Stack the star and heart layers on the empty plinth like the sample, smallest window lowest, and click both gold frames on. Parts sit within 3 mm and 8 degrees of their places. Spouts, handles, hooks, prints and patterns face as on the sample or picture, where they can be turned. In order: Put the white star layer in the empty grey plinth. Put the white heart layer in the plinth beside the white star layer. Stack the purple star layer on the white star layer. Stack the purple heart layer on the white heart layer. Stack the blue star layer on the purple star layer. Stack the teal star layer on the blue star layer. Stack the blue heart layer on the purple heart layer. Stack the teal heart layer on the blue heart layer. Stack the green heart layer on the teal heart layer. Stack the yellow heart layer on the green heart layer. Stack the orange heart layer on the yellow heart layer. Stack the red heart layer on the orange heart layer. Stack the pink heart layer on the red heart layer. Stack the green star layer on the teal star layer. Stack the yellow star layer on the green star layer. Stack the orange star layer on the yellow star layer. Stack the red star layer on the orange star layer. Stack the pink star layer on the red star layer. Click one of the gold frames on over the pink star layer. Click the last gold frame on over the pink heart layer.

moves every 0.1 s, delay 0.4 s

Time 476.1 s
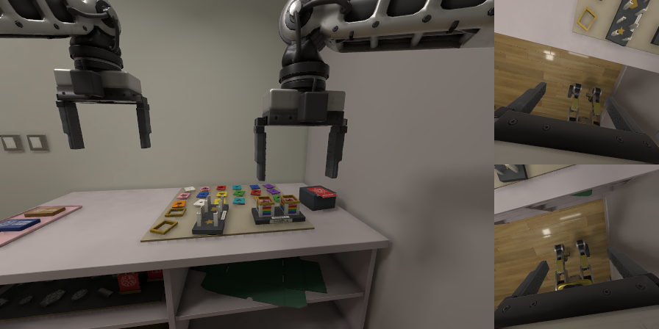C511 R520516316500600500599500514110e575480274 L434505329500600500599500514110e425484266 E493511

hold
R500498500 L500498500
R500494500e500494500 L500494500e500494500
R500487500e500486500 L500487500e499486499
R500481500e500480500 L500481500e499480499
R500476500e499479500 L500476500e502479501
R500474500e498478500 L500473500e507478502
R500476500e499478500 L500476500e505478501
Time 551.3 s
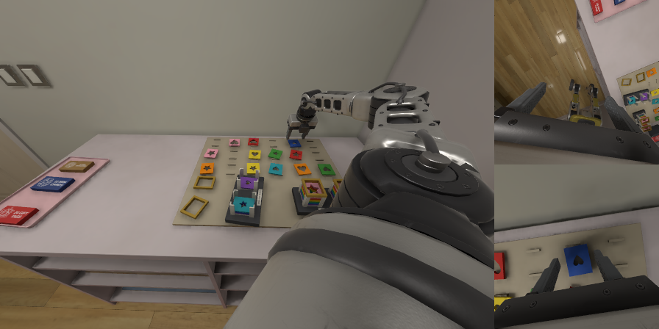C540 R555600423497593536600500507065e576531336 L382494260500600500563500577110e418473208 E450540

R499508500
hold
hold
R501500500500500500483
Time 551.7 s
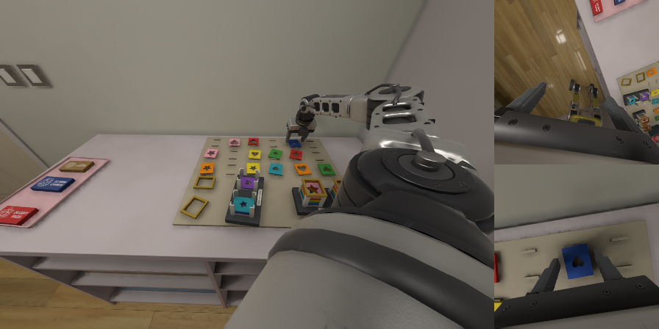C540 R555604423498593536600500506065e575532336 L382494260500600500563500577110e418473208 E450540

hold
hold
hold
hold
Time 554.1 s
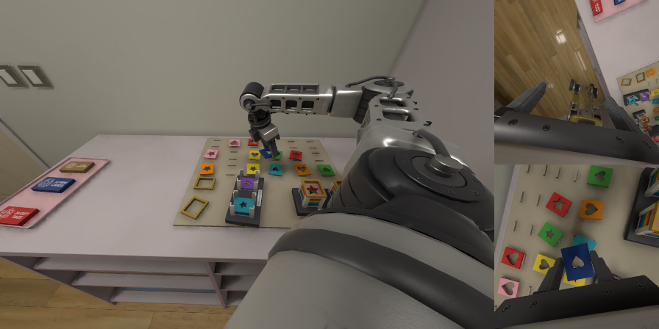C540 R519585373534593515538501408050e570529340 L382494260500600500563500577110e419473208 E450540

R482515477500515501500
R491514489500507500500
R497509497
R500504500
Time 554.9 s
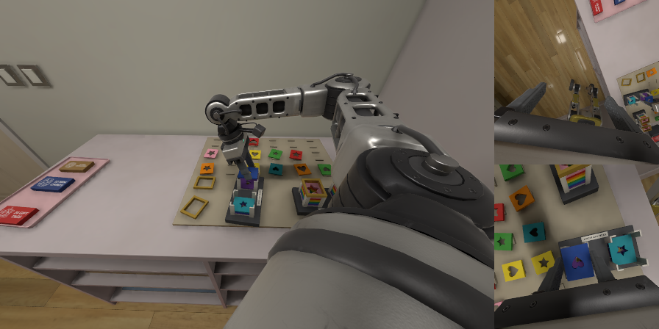C540 R502589350536593495486500401050e553529347 L382494260500600500563500577110e419473208 E450540

R500505500
R500506500
R500507500
R500511500
R500516500
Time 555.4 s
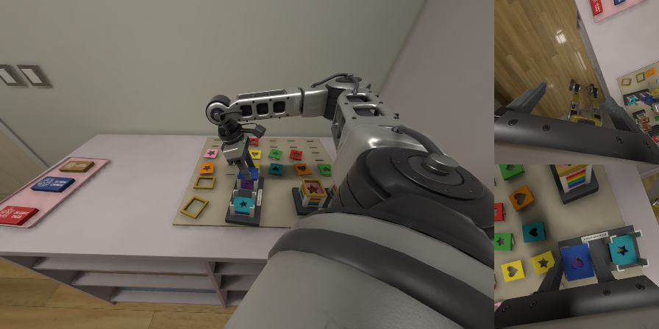C540 R502589350536593495486500401050e553529347 L382494260500600500563500577110e419473208 E450540

R500518500
R500517500
R500512500
R500506500
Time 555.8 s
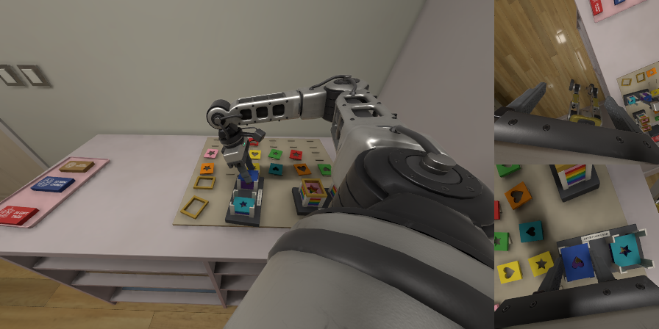C540 R502593350536593495486500401050e553530347 L382494260500600500563500577110e419473208 E450540

R500502500
hold
hold
R500500500500500500515
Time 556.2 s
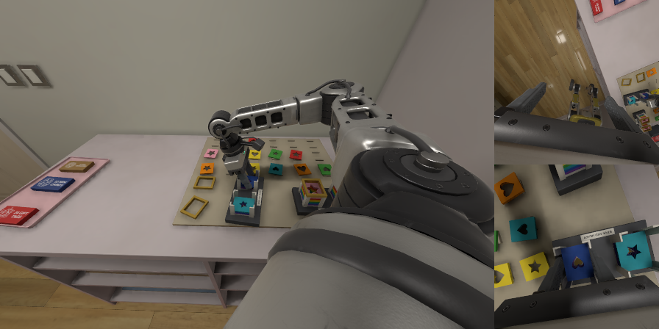C540 R502599350536593495486500401050e552532347 L382494260500600500563500577110e419473208 E450540

hold
hold
hold
hold
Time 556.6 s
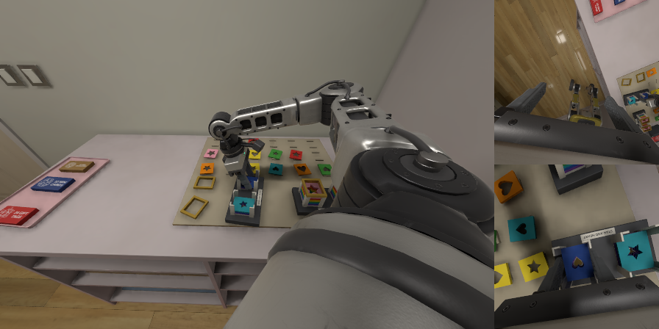C540 R502600350536593495486500401050e552532347 L382494260500600500563500577110e419473208 E450540

hold
R500485500e502491501
R501470502500498501500e506488499
R506462508500487504500
R515464515499474507500
R524478524498462509500
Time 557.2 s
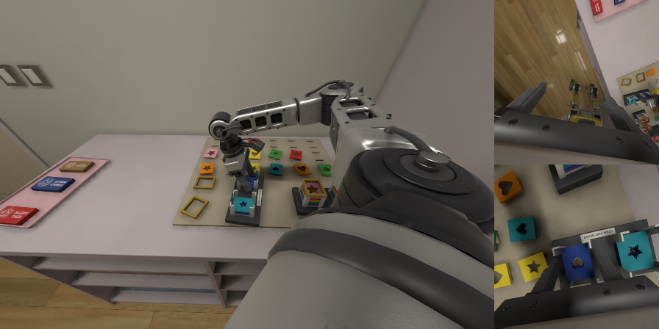C540 R502600350536593495486500401065e552532347 L382494260500600500563500577110e419473208 E450540

R531494531497455511500
R532506532496453511500
R531510529494453509500
R529517525492453508500
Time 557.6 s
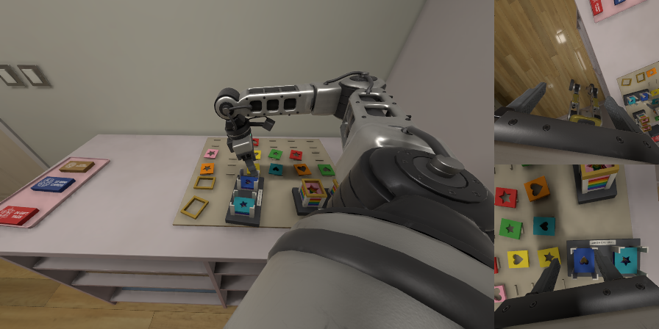C540 R506585354529596503512500401065e559528345 L382494260500600500563500577110e419473208 E450540

R526525522491453507500
R521530518492459505500
R514529512494471503500
R508522506497484501500
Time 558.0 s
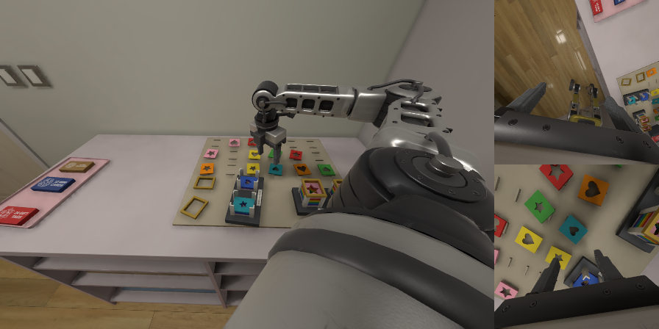C540 R519587367510599509572499430065e578530334 L382494260500600500563500577110e419473208 E450540

R503512502499493500500
R501504500
hold
hold
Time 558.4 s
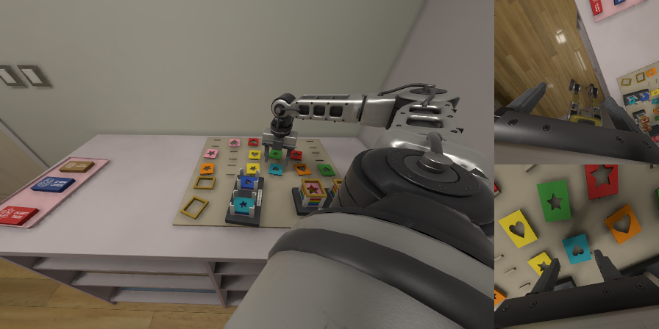C540 R527599374500600500597500474065e583531330 L382494260500600500563500577110e419473208 E450540

R499506500
R500511500
R500514499499500500500
R500512499
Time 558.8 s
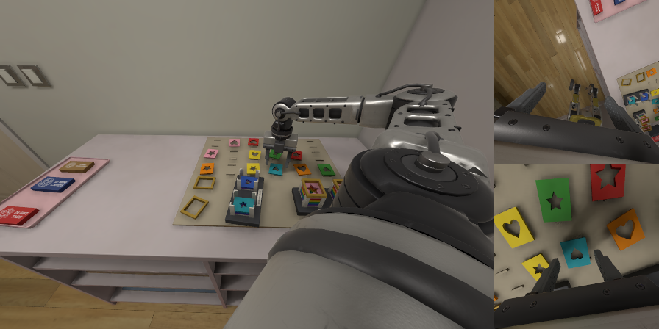C540 R527601374500600500597500478065e583531331 L382494260500600500563500577110e419473208 E450540

R500508500
hold
R500500500
R500499500500500500482
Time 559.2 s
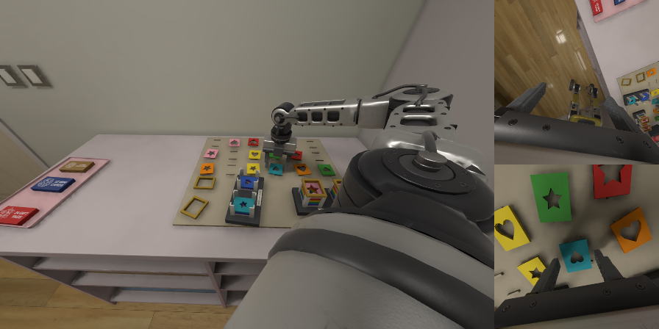C540 R527606374500600499597500478065e582531331 L382494260500600500563500577110e419473208 E450540

hold
R500500500
hold
R500500500500500500496
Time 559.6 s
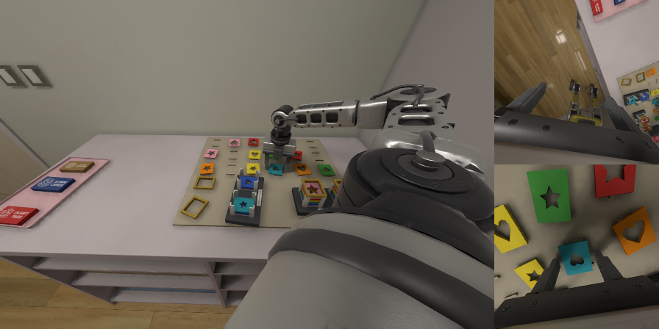C540 R527607374500600499597500478062e581531332 L382494260500600500563500577110e419473208 E450540

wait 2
R497485497500509500500
R493469494500520500500
R486458489500535500500
R479457482500546500500
R471465475500551500500
R466476471500552500500
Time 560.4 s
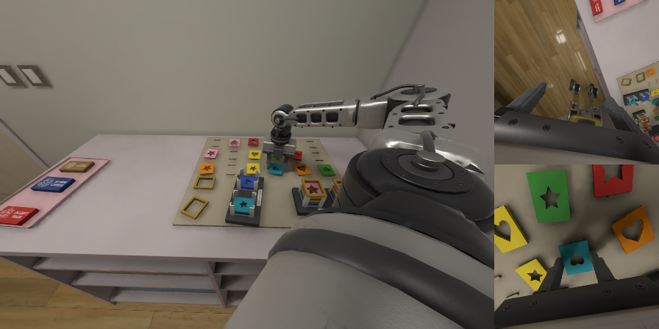C540 R527605373500600499596500473050e582531331 L382494260500600500563500577110e419473208 E450540

R462488468500551500500
R461496467500550500500
R467505472499541500500
R476514480499529501500
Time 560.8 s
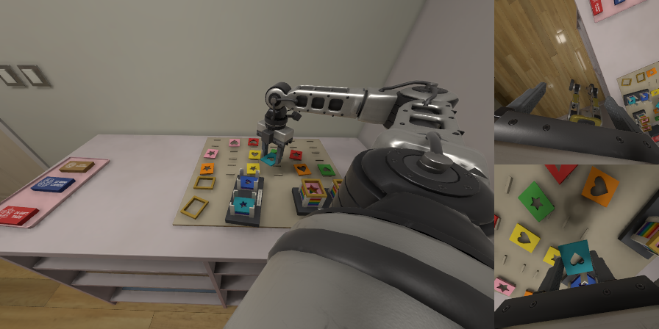C540 R518588366500600500564500423050e582530332 L382494260500600500563500577110e419473208 E450540

R487515489500516501500e491498506 Le501500500
R495510496
R499504499500501500500
hold
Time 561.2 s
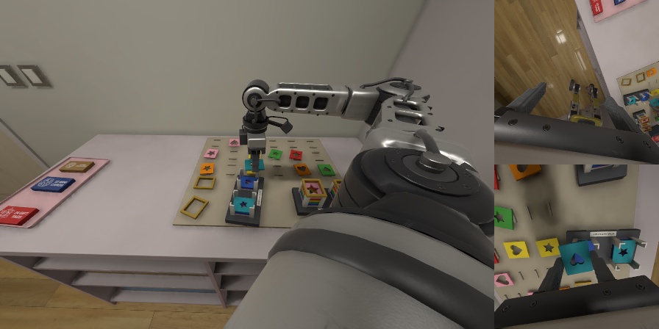C540 R503585353500600500500500400050e574530338 L382494260500600500563500577110e419473208 E450540

hold
hold
R500502500
R500505500
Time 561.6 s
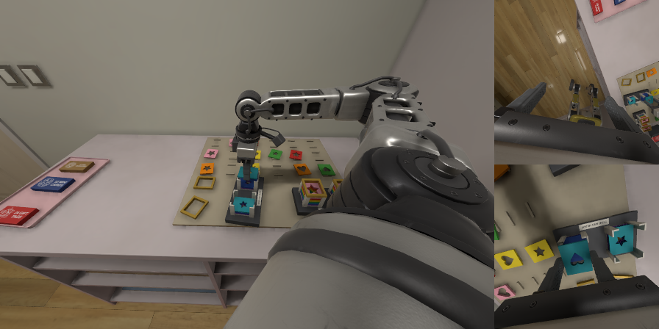C540 R500590350499600500486500401050e571529339 L382494260500600500563500577110e419473208 E450540

R500506500
R500507500
R500510500
R500514500
R500515500
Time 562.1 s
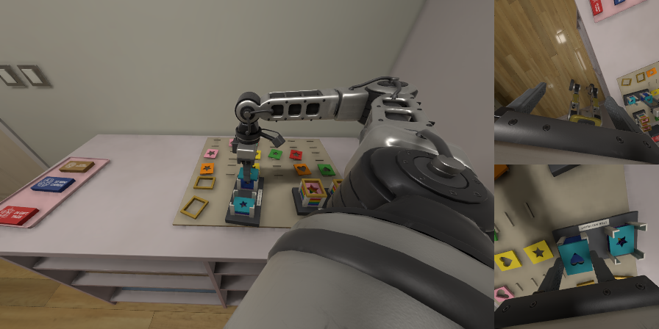C540 R500591350500600500486500401050e571530339 L382494260500600500563500577110e419473208 E450540

R501515500
R500511500
R500506500
hold
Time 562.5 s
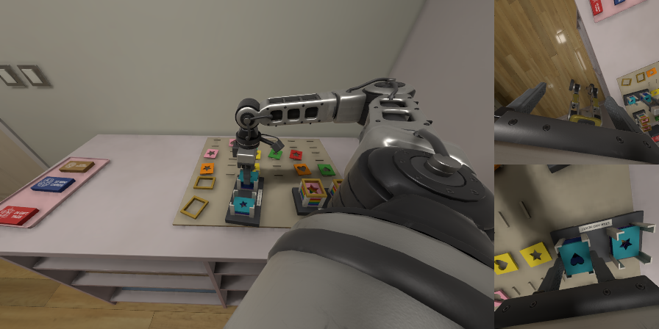C540 R500595350500600500486500401050e571530339 L382494260500600500563500577110e419473208 E450540

hold
R500501500500500500515
hold
hold
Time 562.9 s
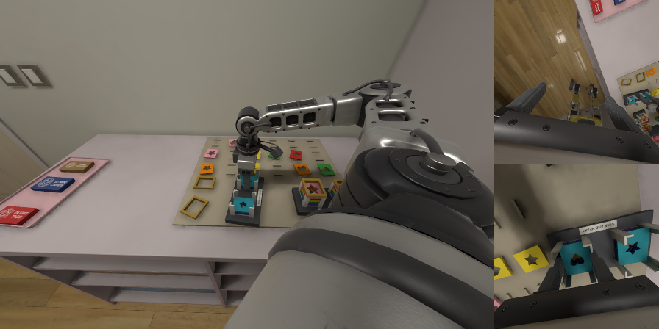C540 R500600350500600500486500401050e570531340 L382494260500600500563500577110e419473208 E450540

hold
hold
hold
R500484500500500500511
